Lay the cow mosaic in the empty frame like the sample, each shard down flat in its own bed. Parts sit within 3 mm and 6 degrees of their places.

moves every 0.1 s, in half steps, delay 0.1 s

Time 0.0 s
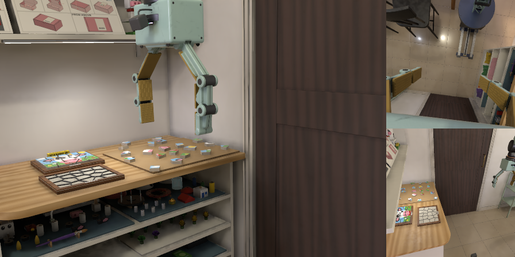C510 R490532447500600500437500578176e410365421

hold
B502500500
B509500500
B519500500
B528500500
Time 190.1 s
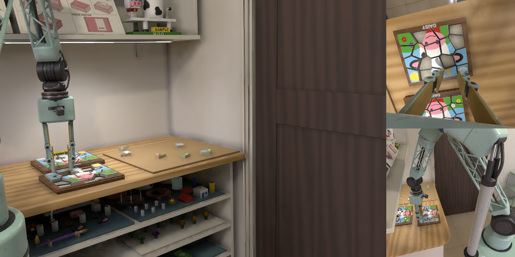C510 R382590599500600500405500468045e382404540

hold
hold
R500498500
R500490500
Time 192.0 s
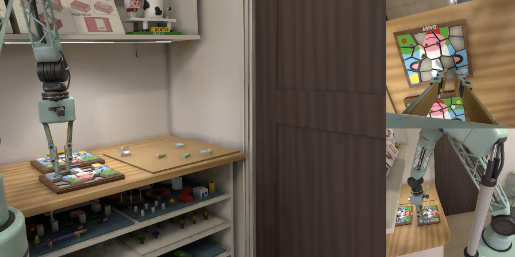C510 R383591598500600500405500468022e383403539

R512476512
R527482526500500500505
R553486550
R575484572500502500500
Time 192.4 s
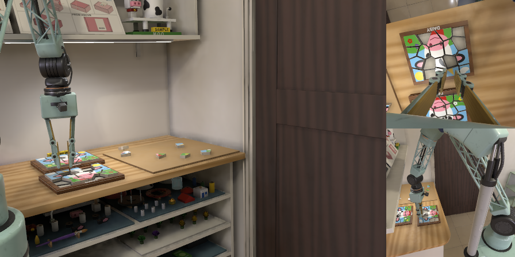C510 R387586602500600500405500468027e386403538

R590490586
R595496591500502500504
R599500593502502498500
R599500591502502498503
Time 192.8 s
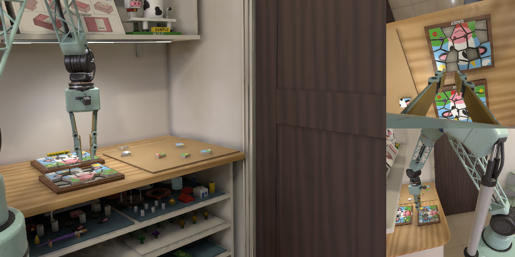C510 R409584622498600498405498469031e398410547

R597500591504502497500
R597502593
R595502591503502495500
R595502591503504495504
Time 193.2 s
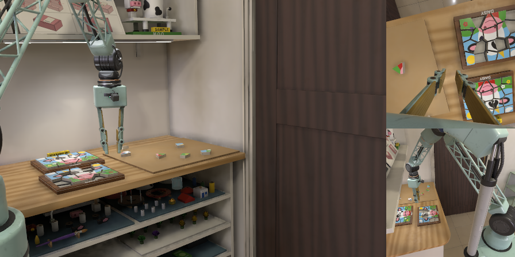C510 R426584639498600498405497470034e410422557

R594502589
R592502588506502497503
R590502588
R588502586505502495500
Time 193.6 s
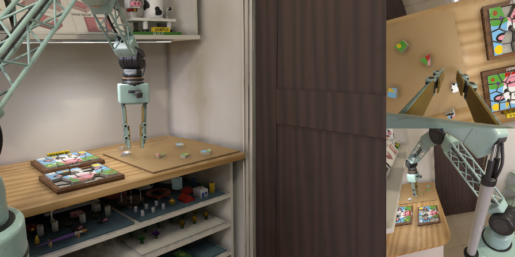C510 R446584658498600498404497472041e421436567

R587502584
R585502583506502497504
R587502583506502497500
R583504583504502497503
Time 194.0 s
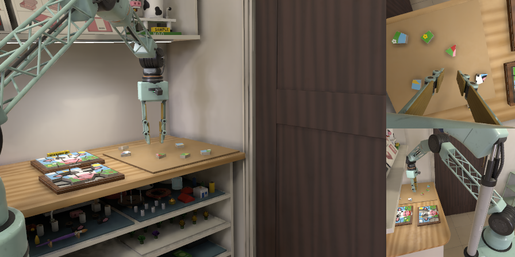C510 R465583675498600498404498473045e431455576

R576512576
R568520567
R556518557505502495500
R547516547
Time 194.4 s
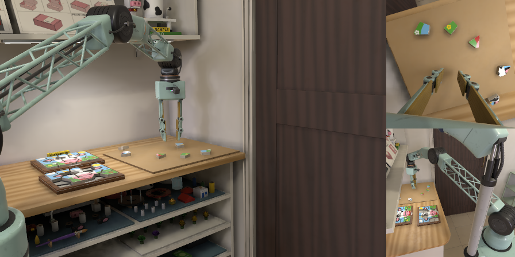C510 R480585690498600498403498474048e440480585

R530510531
R518508519
R506504511
hold
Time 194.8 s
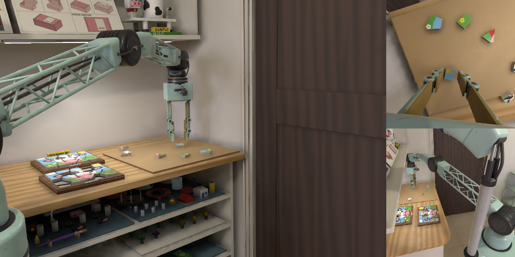C510 R486587696500600499403499475048e442491588

hold
hold
R500512500
R500522500
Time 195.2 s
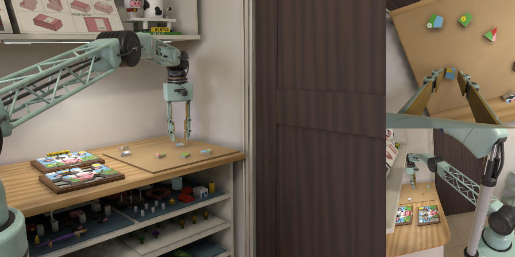C510 R486588696500600500403500475048e442490587

R500526502
R500520502
R500514500
R500508500
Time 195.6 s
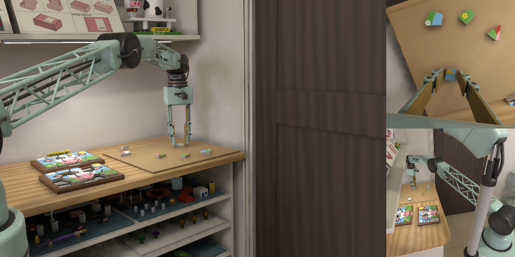C510 R486592696500600500403500475048e442492588

R500502500
R500500500500500500460
R500500500500500500460
R500500500500500500460
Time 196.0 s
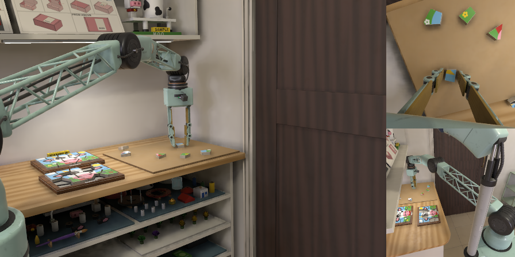C510 R486593696500600500403500475048e442492588

R500500500500500500460
R500500500500500500467
hold
hold
hold
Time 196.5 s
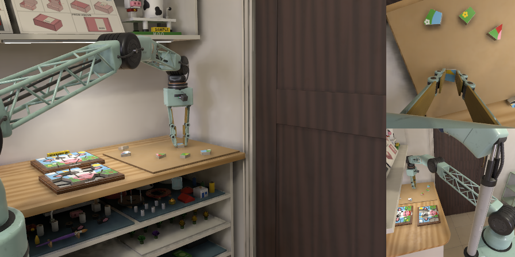C510 R486593696500600500403500475032e442492588

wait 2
R500484500
R498468498
R493466493500504500500
R485478486500506500500
R471482471500512500500
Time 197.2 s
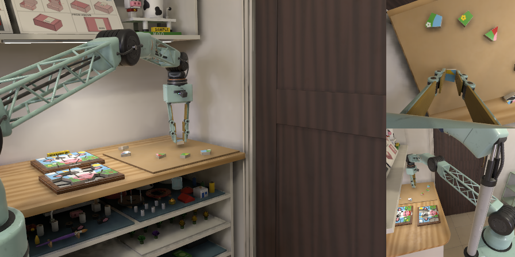C510 R485588695500600500403500477032e441486586

R454476455500518500500
R441478441500522500500
R434488432498526502500
R426496423498528502500
